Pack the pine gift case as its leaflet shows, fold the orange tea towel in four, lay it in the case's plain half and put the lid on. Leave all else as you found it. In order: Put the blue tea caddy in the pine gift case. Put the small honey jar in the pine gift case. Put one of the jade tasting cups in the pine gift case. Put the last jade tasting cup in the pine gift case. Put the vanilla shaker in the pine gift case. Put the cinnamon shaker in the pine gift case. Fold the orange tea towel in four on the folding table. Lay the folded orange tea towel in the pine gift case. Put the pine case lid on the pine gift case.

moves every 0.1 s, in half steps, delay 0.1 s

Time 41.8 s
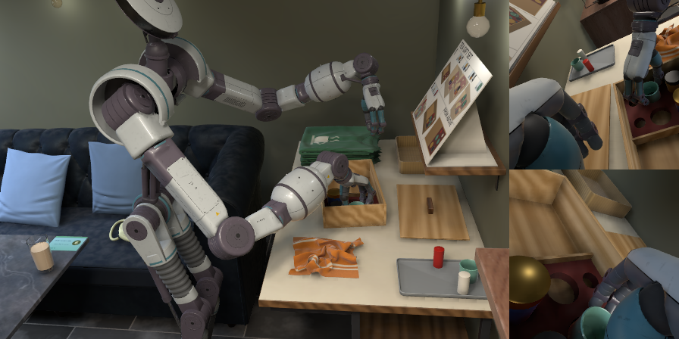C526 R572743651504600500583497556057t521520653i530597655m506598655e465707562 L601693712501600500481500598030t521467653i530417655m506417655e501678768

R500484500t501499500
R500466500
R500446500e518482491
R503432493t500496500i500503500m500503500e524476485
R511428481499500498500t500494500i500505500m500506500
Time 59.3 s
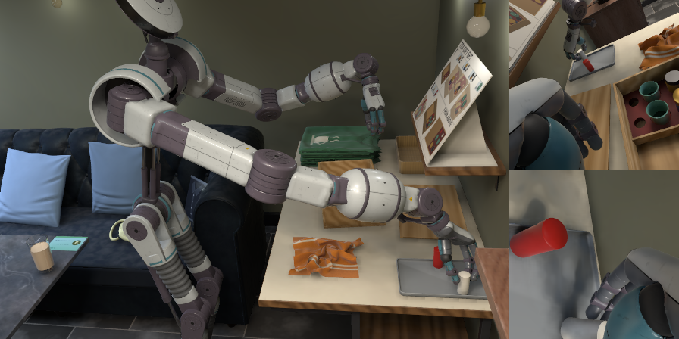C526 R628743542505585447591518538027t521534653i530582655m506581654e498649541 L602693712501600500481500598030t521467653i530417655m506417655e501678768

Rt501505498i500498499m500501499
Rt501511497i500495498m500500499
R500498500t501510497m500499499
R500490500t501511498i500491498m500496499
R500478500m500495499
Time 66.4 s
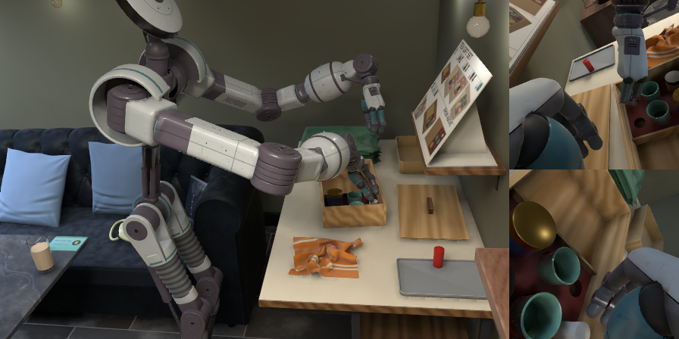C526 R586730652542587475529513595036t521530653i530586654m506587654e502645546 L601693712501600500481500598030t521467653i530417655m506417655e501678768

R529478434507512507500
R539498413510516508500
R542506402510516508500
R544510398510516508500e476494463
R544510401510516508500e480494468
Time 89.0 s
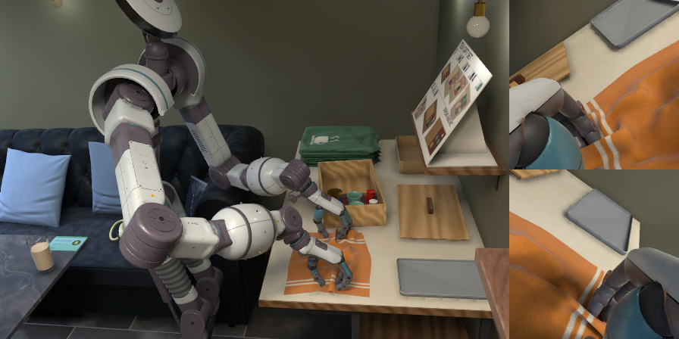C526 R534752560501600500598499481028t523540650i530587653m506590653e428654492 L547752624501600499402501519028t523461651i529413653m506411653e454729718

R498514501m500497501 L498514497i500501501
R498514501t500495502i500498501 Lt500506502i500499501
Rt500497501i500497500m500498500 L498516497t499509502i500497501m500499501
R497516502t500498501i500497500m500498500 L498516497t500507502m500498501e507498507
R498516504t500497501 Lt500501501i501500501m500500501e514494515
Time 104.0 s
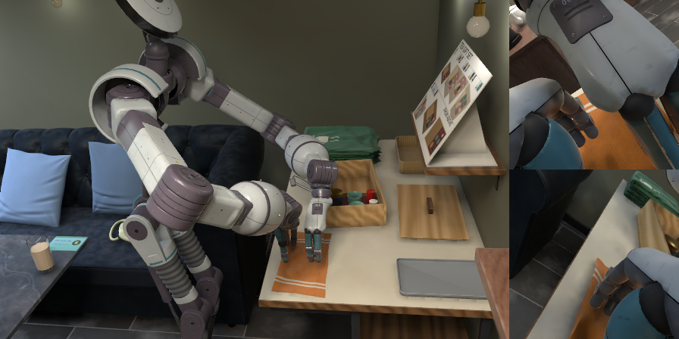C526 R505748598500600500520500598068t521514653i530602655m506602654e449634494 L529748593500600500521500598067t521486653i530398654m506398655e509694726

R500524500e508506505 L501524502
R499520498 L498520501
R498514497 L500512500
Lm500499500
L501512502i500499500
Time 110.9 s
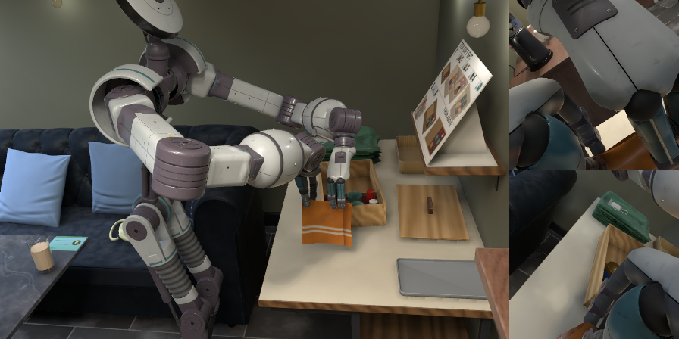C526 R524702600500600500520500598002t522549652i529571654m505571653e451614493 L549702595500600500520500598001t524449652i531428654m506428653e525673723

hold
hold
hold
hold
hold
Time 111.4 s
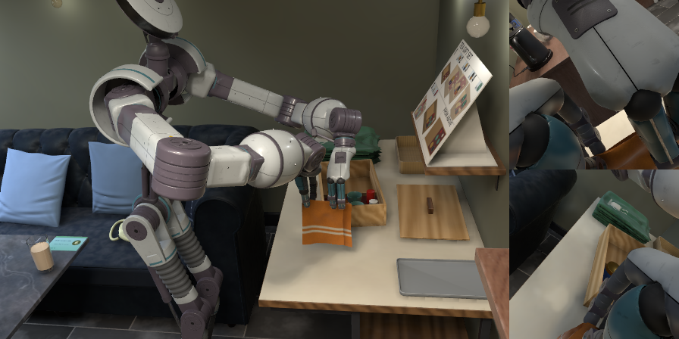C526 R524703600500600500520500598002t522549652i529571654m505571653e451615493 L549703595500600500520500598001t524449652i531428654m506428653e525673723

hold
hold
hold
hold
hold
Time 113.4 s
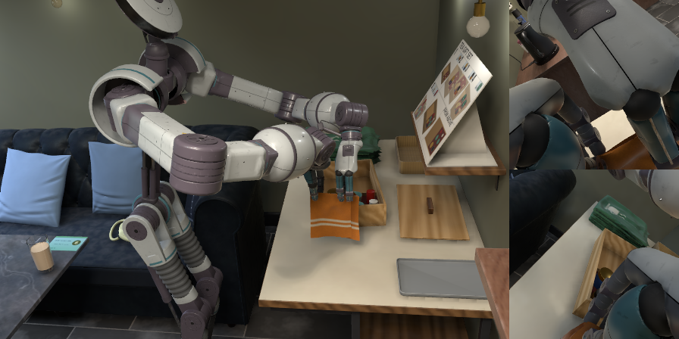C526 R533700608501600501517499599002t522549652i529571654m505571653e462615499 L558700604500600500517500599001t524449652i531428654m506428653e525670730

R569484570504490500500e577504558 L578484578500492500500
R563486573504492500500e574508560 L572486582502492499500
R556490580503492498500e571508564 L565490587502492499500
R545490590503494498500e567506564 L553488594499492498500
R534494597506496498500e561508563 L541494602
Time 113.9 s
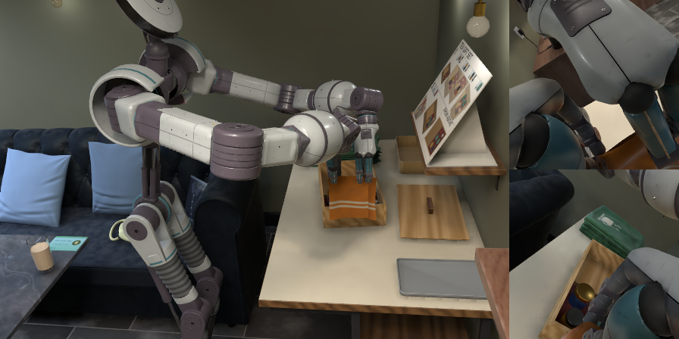C526 R551697626500600504509496600002t522549652i529571654m505571653e482616514 L575696624500600500510500600001t524449652i531428654m506428653e523665742

R519500604506498498500e556510562 L528500608
R511500607506500498500e551506562 L519500609
R506500606506500498500e548504564 L514500607
R502504608506500498500e547506567 L511504610
R502504608506500498500e546508568 L511504610
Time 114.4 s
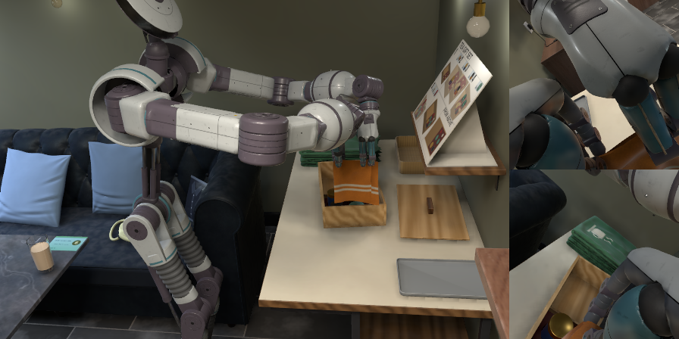C526 R557695655500600510507490599002t522549652i529571654m505571653e499618534 L582695653500600499508501600001t524449652i531428654m506428653e515662763

R503504609506500498500e544506572 L511502610
R503504609506500498500e542508573 L511502610
R503504609506500498500e540508577 L511502610
R502504608507500500500e536510579 L511504610
R502502608506500498500e533508581 L512502608
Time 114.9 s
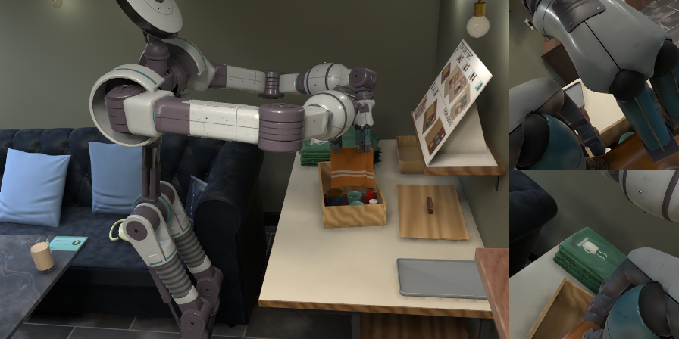C526 R559695680501599514507486599002t522549652i529571654m505571653e508619550 L584695679500600499508501600001t524449652i531428654m506428653e507659776

R502502608506500498500e531510582 L512502608
R503504609506500498500e528514584 L511504610
R503504609506500498500e524514586 L511502610
R503500609508500497500e520512587 L512500608
R501502609508500497500e517516589 L511504610
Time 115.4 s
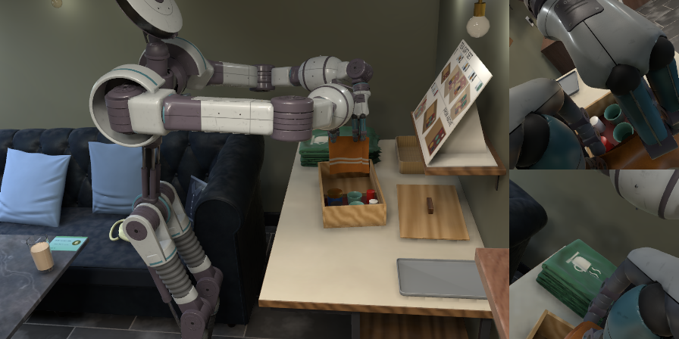C526 R561695708501598518507482598002t521549652i529571654m505571653e516621572 L586695706500600499508501600001t524449652i531428654m506428653e498654789

R501504609506500498500e513520591 L511504610
R502502610506500498500e509536592 L512500608
R502504610507500500500e500566590 L511504610
R502506610509500499500e493588590 L511506607
R502510603508500497500e486580590 L512508604
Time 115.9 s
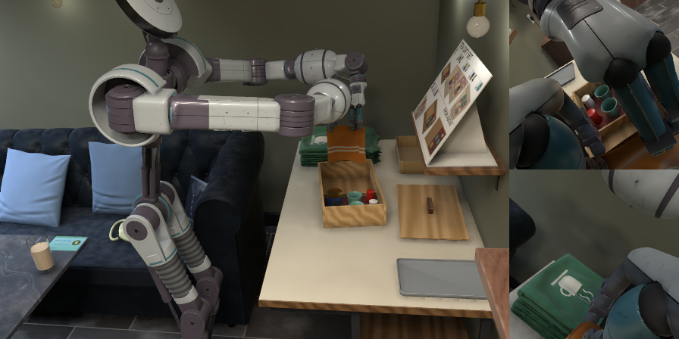C526 R563695735501597523507477597002t521549652i529571654m505571653e519630595 L588695734500600499508501600001t524449652i531428654m506428653e491649796

R500530578 L509528577
R498548549 L507548548
R494564509 L503566505
R494568475499500498500 L502568473
R493560448496500500500e497522459 L501558445
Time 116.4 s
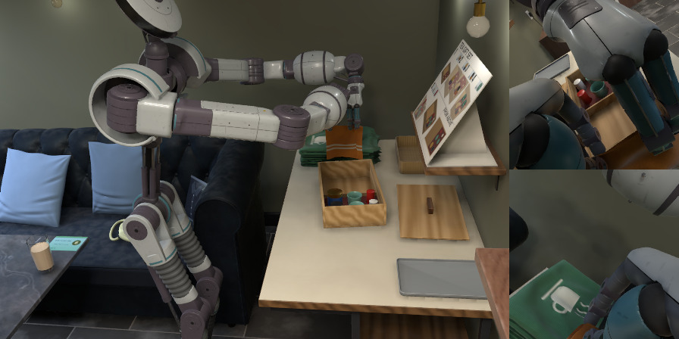C526 R564704752502596526507474596002t521549652i529571654m505571653e515645611 L589704750500600499508501600001t524449652i531428654m506428653e488649798

R491546434493500500500e500512448 L498546430
R489536427493500500500e495524439 L497536424
R489532424491498501500e491528437 L495530422
R488530422492498503500e491518437 L496528419
R491528423492500503500 L496530419
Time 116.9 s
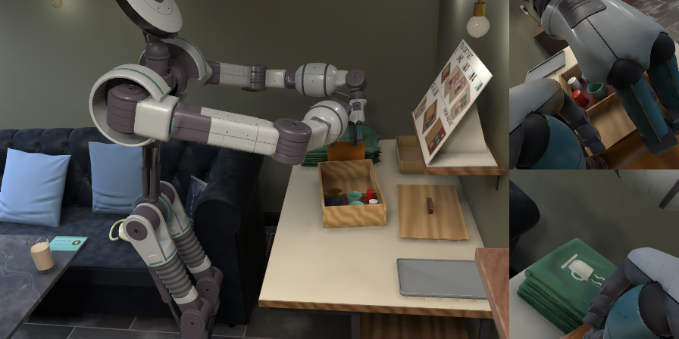C526 R563716733502598520507480598002t521549652i529571654m505571653e514652594 L588716731500600500508500600001t524449652i531428654m506428653e491657793

R492532424491500501500 L497532421
R489540431491500501500 L495540429e514522477
R492548446 L497548443
R494554461 L500552460
R494562473499498503500e486536485 L499562472
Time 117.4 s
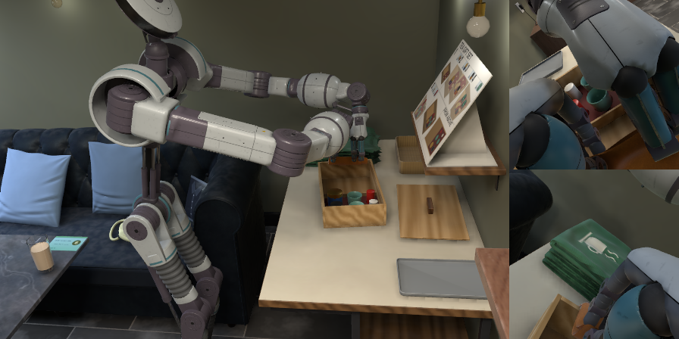C526 R562724717502599515507485599002t521549652i529571654m505571653e512653583 L587724715500600500508500600001t524449652i531428654m506428653e494662788

R494564475501498502500e485536488 L499564477
R494558473503500501500 L502556473503498498500
R494550468504500500500 L499548465509498499500
R492538462507500500500 L496536457515500498500
R492530458509500499500 L497528454522500498500
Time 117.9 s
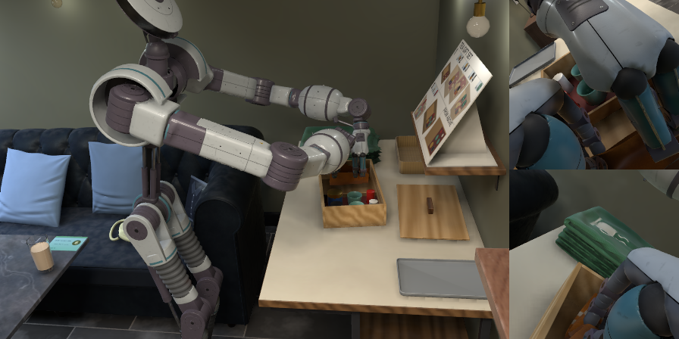C526 R561738709501599516507484598002t521549652i529571654m505571653e507662579 L586738708500600503507497600001t524449652i531428654m506428653e495668783

R493522455509500499500 L499518451526500496500
R493518455510498501500e474528455 L499514451526500496500
R492514462510498501500m501495498 L497512459521500499500
R493510471 L499510469516500499500
R495506484503500501500 L501506483
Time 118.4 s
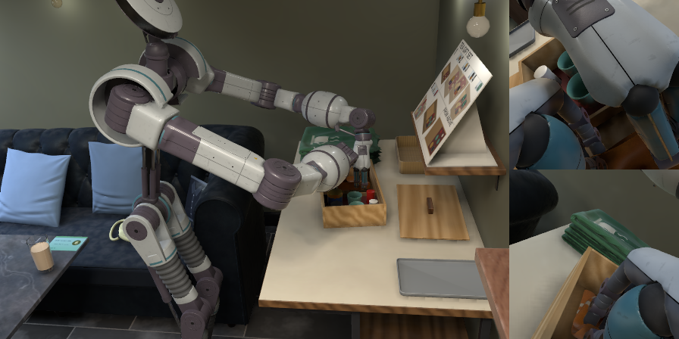C526 R560743699502597525507475597002t521549652i529571654m505571653e501670568 L585743697501597522507478597001t524449652i531428654m506428653e502670775

hold
hold
hold
hold
hold
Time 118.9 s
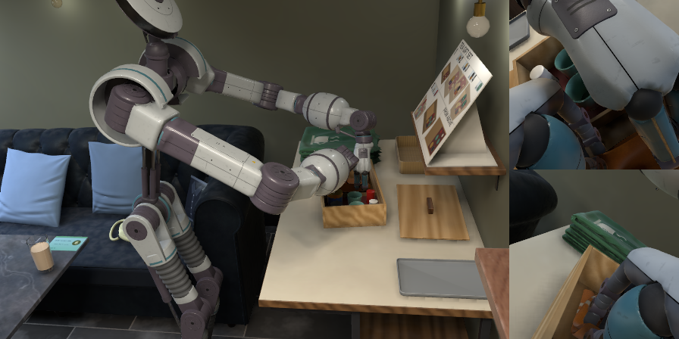C526 R560743697502597526507474596002t521549652i529571654m506571653e500671566 L585743695501597526507474596001t524449652i531428654m506428653e503670773

R496498505 L502494506
R497490514497500499500 L501488513497500499500
R497478525496500500500 L503478524494500499500
R497470533493500500500 L504472533493500500500
R498468534493500500500 L506466536491500501500e489478528
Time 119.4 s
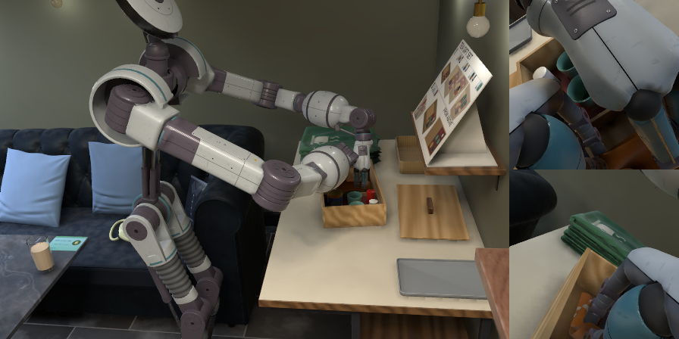C526 R560741699502597524507476597002t521549652i529571654m506571653e501669568 L585741697502597524508476597001t524449652i531428654m506428653e502669775

R498466534493500500500 L505466535491500501500
R498468534494500502500e524464530 L505468535493498500500
R499466536494498502500e523462533 L505466535493500500500
R499466536493498500500 L506464536491500501500
R497468535493500500500 L504466536491500501500
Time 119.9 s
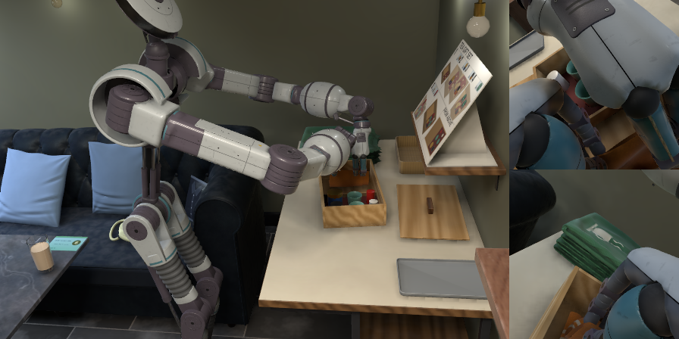C526 R561731707502598519507481598002t521549652i529571654m506571653e508660575 L586732706501599517507483598001t524449652i531428654m506428653e499664782

R497468535494500502500 L505468537491500501500
R498468534494500502500i500488496 L505466535493500500500
R498474527494500502500 L506474527494498502500
R497482521496500500500 L505482518496498500500
R498492511 L504492510
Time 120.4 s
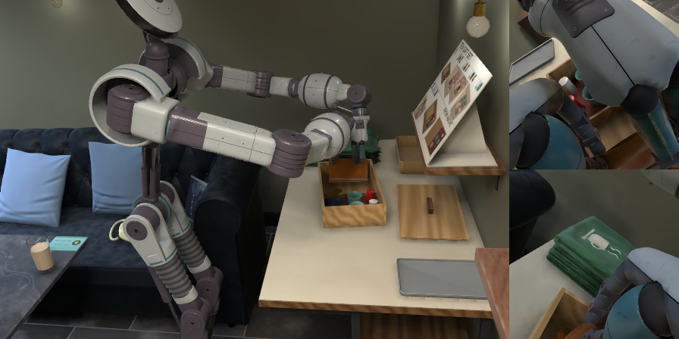C526 R561723716501599512507488599002t521548652i529570654m506571653e513651584 L587723714500600509507491599001t524449652i531428654m506428653e495660788

Ri500488495
R496500500m500494498
hold
hold
hold
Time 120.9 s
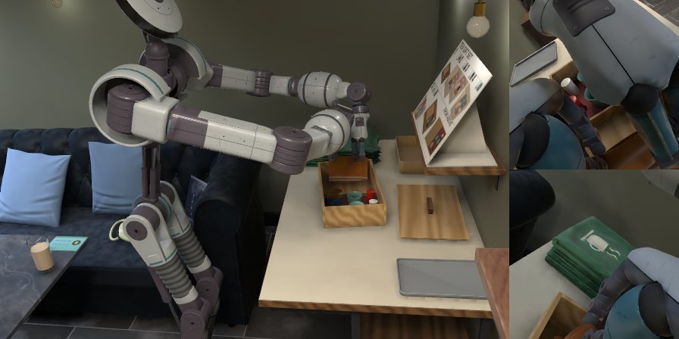C526 R561722717501599512507488599002t521548652i530570654m506571654e513651584 L587722715500600509507491599001t524449652i531428654m506428653e495660788

hold
L503502501
R496504498 L503504498
R495510492502500499500 L502508492502500499500
R495516484504500500500 L501516483504500500500
R494522475506500501500 L502522473506500498500
R495526470506498501500e487520468 L501524468508500497500
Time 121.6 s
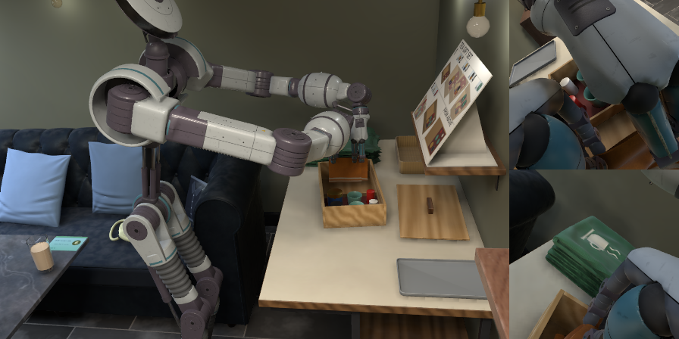C526 R561723715501599513507487599002t521548652i530570654m506571654e512652582 L586723713500599510507490599001t524449652i531428654m506428653e496660787

R494528468507498500500 L500526467509500499500
R492530469 L501526468507500500500
R492532469504500500500 L501530468506500498500
R494532473504500500500 L501530471508500497500
R493534474506500501500 L501532471508500497500
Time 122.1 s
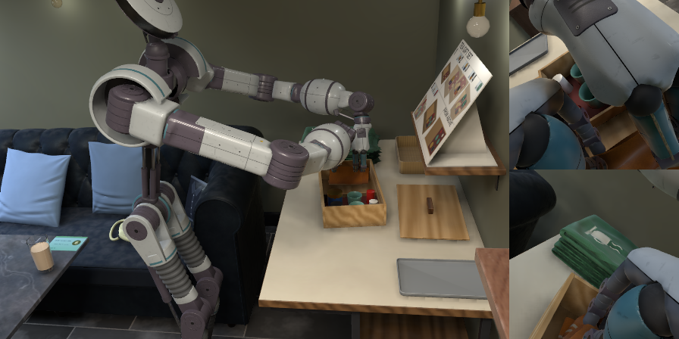C526 R561730707502598518507482598002t521548652i530570654m506571654e508658575 L586730706501599516507484598001t524449652i531428654m506428653e499664782

R493534474507500500500 L501532471506500498500
R493536474 L500532474506500498500
R494536475506500501500 L501532476506500498500
R493534478506498501500 L501532476506500498500e511508481
R493536478504498500500 L500534478506500498500
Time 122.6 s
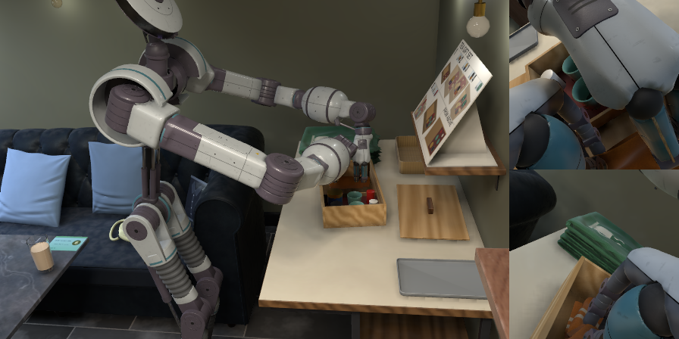C526 R561737701502597523507477597002t521548652i530570654m506571654e503666569 L586737699501597522508478597001t524449652i531428654m506428653e502667776

R494530483504500500500 L502528480
R494522487e489512490 L501520487503500498500
L501510494
hold
R494504502
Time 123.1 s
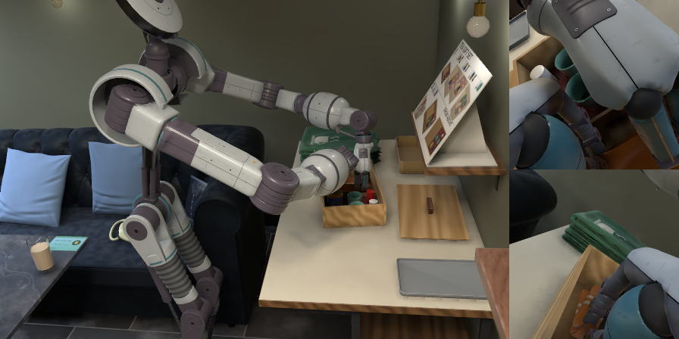C526 R560743697502597526507474596002t521548652i530570654m506571654e500671566 L585743695502597526507474596001t524449652i531428654m506428653e503669773

hold
hold
R495502503t502515495i500489496m501495498 L504500502t500485494m500504499
R495500508t501506498i500496498m500500499 L504498507t499495498i499505498m500499500
R496498509t501493500i500506500m500507500 L504496510t498509501i499496500m500494501
R495498510t501487501i500510501m500510501 L504496510t497515501i499491500m500491501
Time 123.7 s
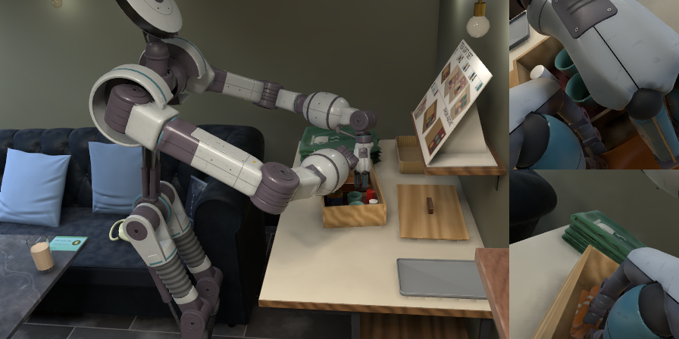C526 R560743697502597526507474596002t521548652i530570654m506571654e500671567 L585743695502597526508474596001t524450652i531428654m506428653e503669773

R496498509t501486501i500512501m500509501 L501498509t497516501i500490501m500492501
R501496509t500491502i500507501 L499498510
R502492506t500497501i500502500m500501500 L500494507t500503500i500498500m500499500
R500486504 L500486504
R500472500t500501500 L498472501
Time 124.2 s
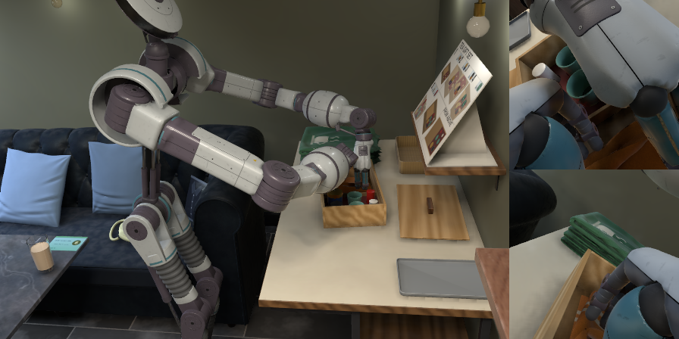C526 R560742700502597526507474596027t522534654i530581655m506582654e501670568 L586742698502597526507474596027t521466653i530419655m506419654e503668775

R499456498 L500456500
R500444500e513464487 L500446500
R500440500e516460488 L502442499t500502500i500498500m500497500
R500442493e513464482 L508442497t500505500i500495500m500495500
R500446481e504468473 L516448495500498500500
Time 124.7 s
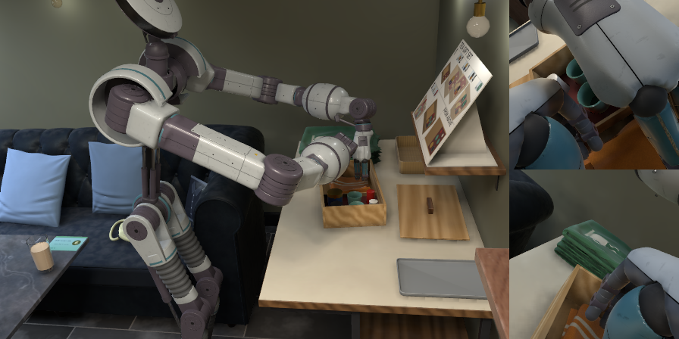C526 R560730700502597526507474596026t522535654i530581654m506581654e503663565 L586730698503597526507474596026t522465653i530419654m506419654e503664777

R501460454500508500500e494472449 L523464488497486499500
R504472424500516500500e481472426 L529478479493472497500
R500490400501518502500e469478411 L534498471491466494500
R502488392501518502500 L541498464492464491500
R503488389500518500500 L545498462490464492500
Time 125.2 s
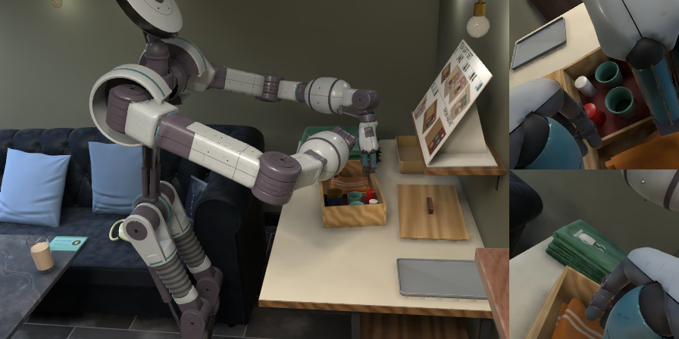C526 R560721683505597525517474595025t522535654i530581654m506581654e498654545 L593722693501598521488479597035t521470653i530414654m506414654e506663774

R500492388498518501500 L546500461490464492500
R501492390498518501500e451476415 L548502464490464492500
R501490390498520501500e448472419 L547500463491464489500
R503490389501520502500e444476424 L546502461491464489500
R502488387501518502500e439478427 L546500461491464489500
